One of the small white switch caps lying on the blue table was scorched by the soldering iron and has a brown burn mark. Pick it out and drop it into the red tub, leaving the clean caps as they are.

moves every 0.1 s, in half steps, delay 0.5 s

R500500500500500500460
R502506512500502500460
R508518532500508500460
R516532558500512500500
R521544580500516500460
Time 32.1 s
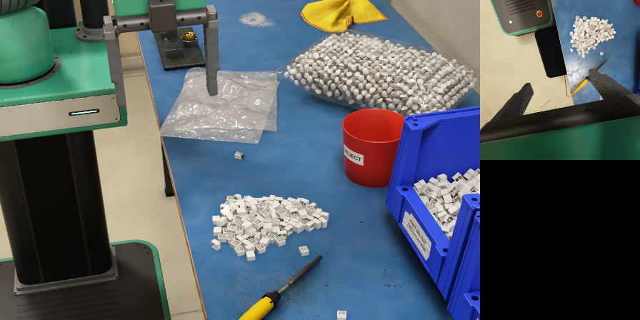C533 R472627486500600500598500521110e411546556

R524552594500518500460
R526556597500520500460
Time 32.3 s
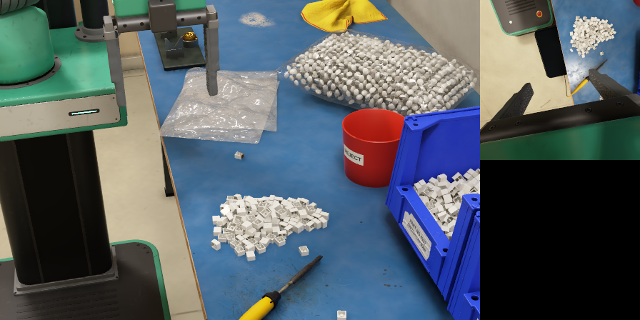C533 R472627487500600500598500521110e411546556

R526558597502520499460
R525558596502518499468
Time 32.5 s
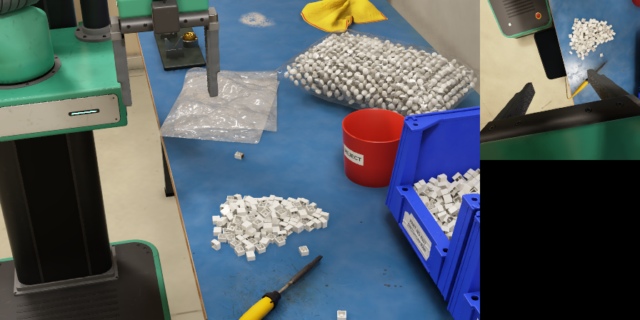C533 R473629491500600500598500517099e411545557

R525558596502518499500
R526560593502518499500
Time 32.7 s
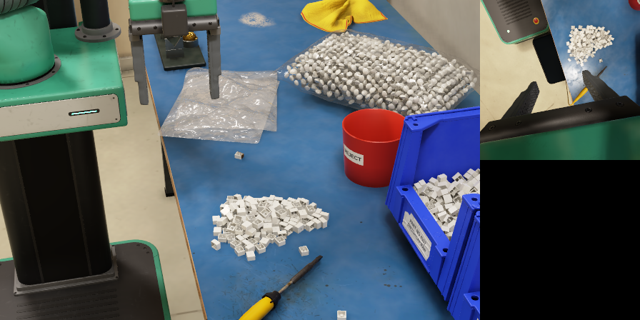C533 R475634499500600500599501512081e410545560

R526564593501520497500
R525566591501518497500
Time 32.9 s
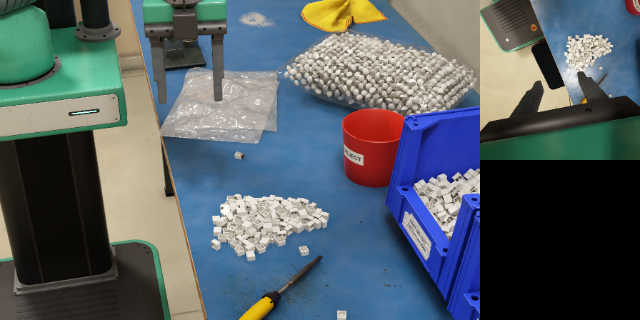C533 R478640509499600499600501505063e409544564

R522568590502518499500
R522570586502518499500
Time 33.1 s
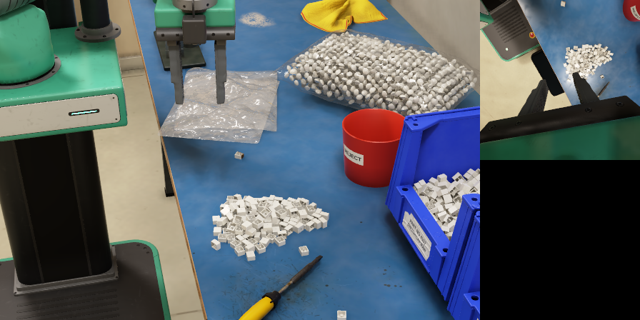C533 R481646519499600500600501498045e408544566

R522576581502520499500
R523580579502520499500
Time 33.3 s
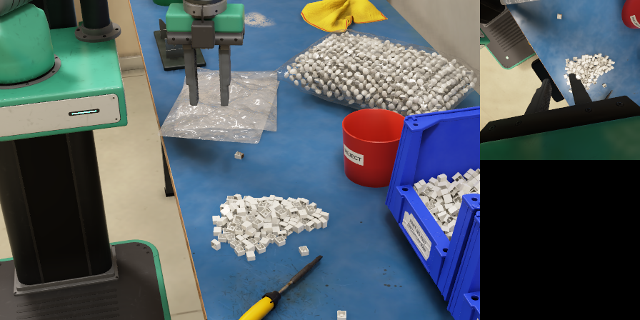C533 R484652528499600500600501491036e409545567

R520580565502518499500
R515578551499518498500
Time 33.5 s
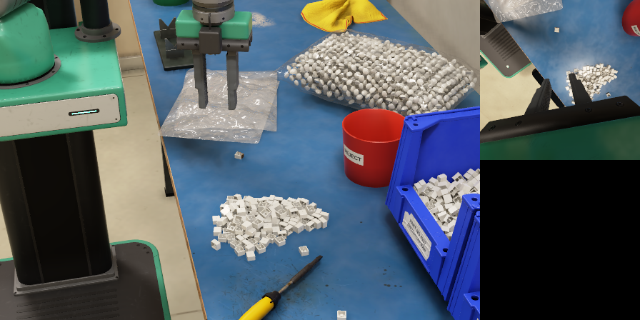C533 R487659538500600499599500485036e411546569

R509568534499516498500
R505554518501514497500
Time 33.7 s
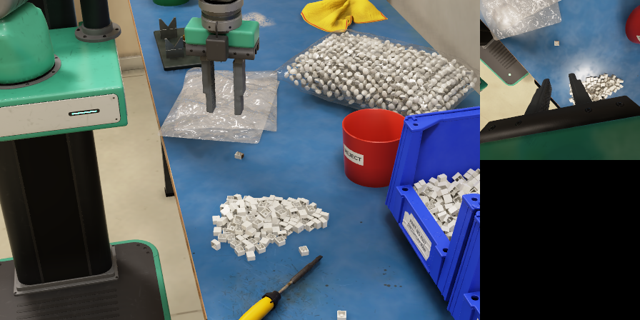C533 R489667547500600500598500478036e414547569

R504534507501510497500
hold
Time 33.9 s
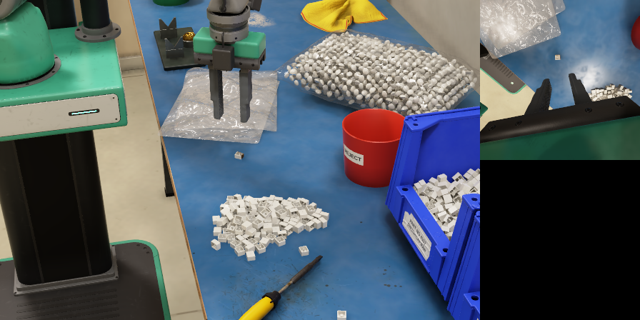C533 R491675554499600500596501471036e419549570

hold
hold
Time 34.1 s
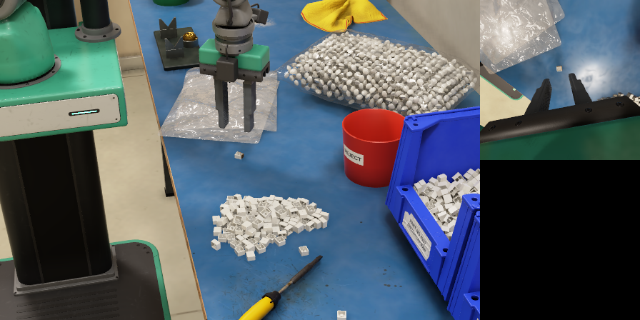C533 R492683559499600499594500465036e423552571

R499500498
hold
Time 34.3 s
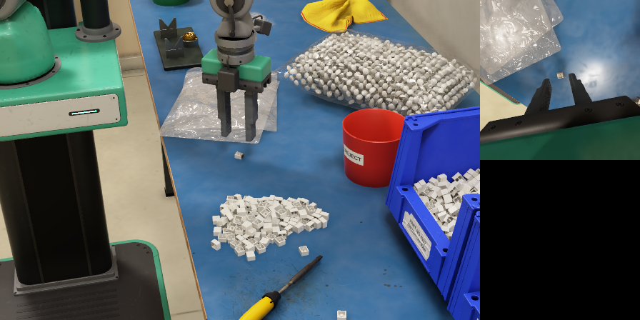C533 R493688561500600500592500461036e427554571

hold
R501500497
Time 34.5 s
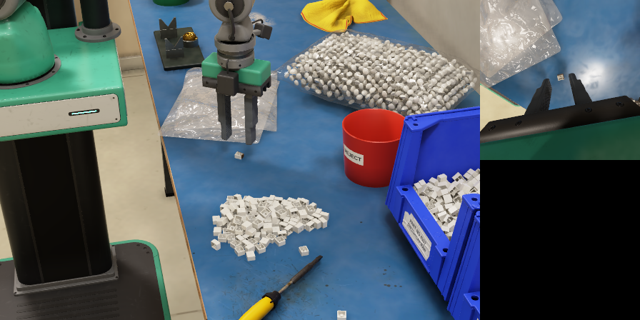C533 R493689561500600499592500460036e428555571

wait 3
R500516500
R499532498
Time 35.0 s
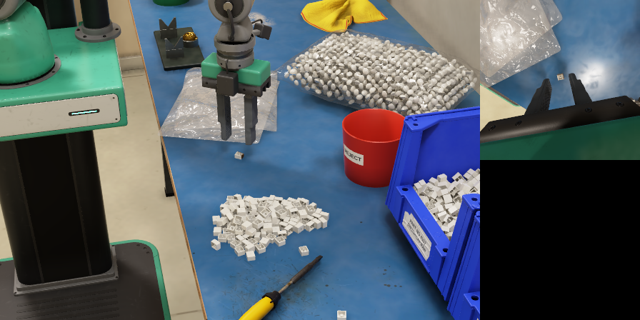C533 R493689561500600500592500460036e428555571

R499536498
R499530498
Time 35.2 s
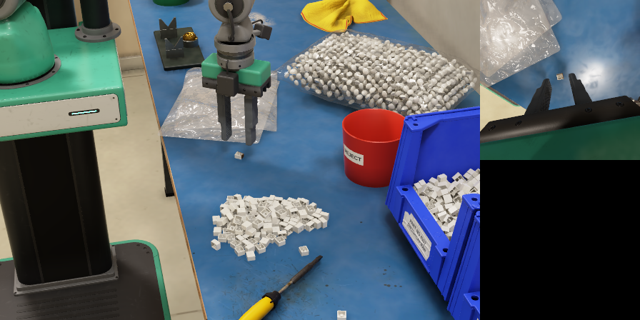C533 R493689560500600500592500460036e428555571

R500524500
R500516500
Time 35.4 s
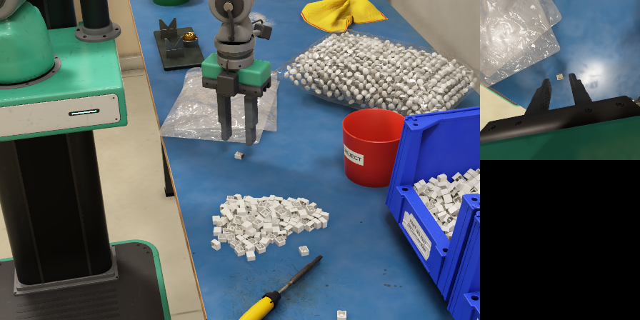C533 R493689560500600500592499460036e428555571

R500508500
R500502500502502499500
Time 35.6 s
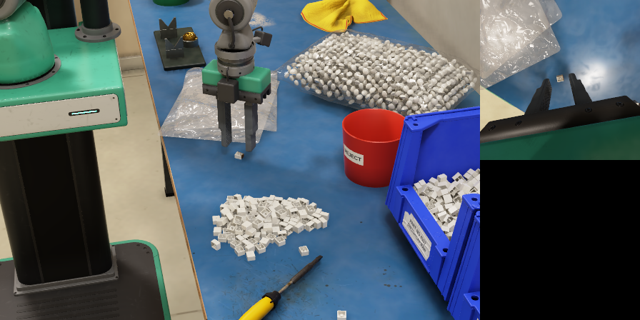C533 R493693560500600500592500460036e430556571

hold
R500500500500500500473
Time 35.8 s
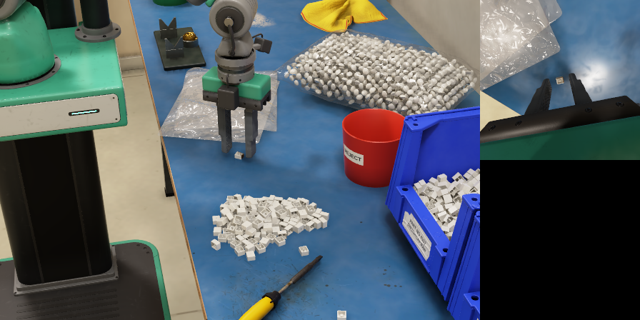C533 R493696560500600500592500460036e432558570

hold
hold
